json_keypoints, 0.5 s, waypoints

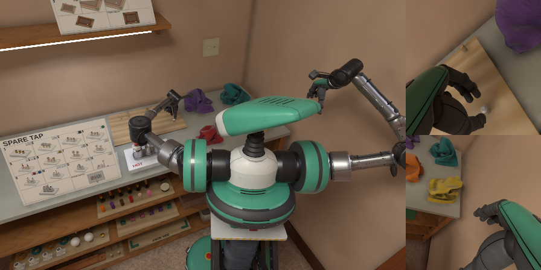R 301 -282 387, 0 0 -100, 100 0 0, 96, tips 15 -12 123, 21 106 124, 4 106 125, -13 107 122, -28 104 102. L 654 363 60, -1 0 -100, -92 -40 1, 25, tips 15 -27 125, 23 -67 125, 6 -68 125, -10 -40 66, -21 -39 60. Base. Camera -521 170 920, 75 1 -66, 1 -100 0
{"right": {"points": [300.7, -281.8, 506.7, 242.7, -282.1, 386.7, 358.7, -282.1, 386.6], "thumb": [15.0, -12.1, 123.1], "index": [21.1, 105.7, 124.2], "middle": [4.0, 106.3, 125.3], "ring": [-12.5, 106.7, 121.6], "little": [-28.2, 104.4, 102.2]}, "left": {"points": [655.6, 362.8, 180.3, 633.7, 353.7, 60.5, 675.3, 371.7, 60.1], "thumb": [15.3, -27.1, 124.7], "index": [23.4, -67.3, 125.4], "middle": [6.0, -67.5, 125.0], "ring": [-10.1, -40.3, 66.2], "little": [-21.4, -39.3, 59.8]}, "base": [0.0, 0.0, 0.000]}

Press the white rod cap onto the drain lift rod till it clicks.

{"right": {"points": [300.9, -281.8, 506.6, 242.9, -282.1, 386.6, 358.9, -282.1, 386.5], "thumb": [14.9, -12.0, 123.1]}, "left": {"points": [655.5, 363.7, 160.8, 634.3, 355.1, 40.8, 676.3, 373.3, 40.8], "thumb": [15.4, -26.7, 124.8], "index": [23.4, -67.5, 125.5], "middle": [6.0, -67.7, 125.0], "ring": [-10.1, -40.3, 65.3], "little": [-21.2, -39.3, 59.9]}, "base": [0.0, -0.1, 0.000]}
